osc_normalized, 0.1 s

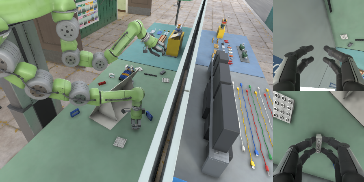R 523 134 40, 0 0 -100, -44 90 0, 13, tips 18 -13 147, 18 16 147, -18 13 147, -18 -15 147. L 562 497 396, 63 39 -67, -77 43 -47, 26, tips 19 21 146, 18 -21 146, -18 -21 147, -18 21 146. Base. Camera 742 -566 880, -24 75 -61, 94 34 5

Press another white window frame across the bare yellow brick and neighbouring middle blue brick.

[0.002, -0.002, 0.003, 0.000, 0.000, 0.000, 1.00, 0.000, 0.062, -0.048, 0.000, -0.081, -0.073, 0.000, -0.078, -0.077, 0.000, 0.081, -0.076, 0.000, 0.000, 0.000, 0.000, 0.000, 0.000, 0.59, 0.000, 0.000, 0.000, 0.000, 0.000, 0.000, 0.000, 0.000, 0.000, 0.000, 0.000, 0.000, 0.000, 0.000, 0.000]
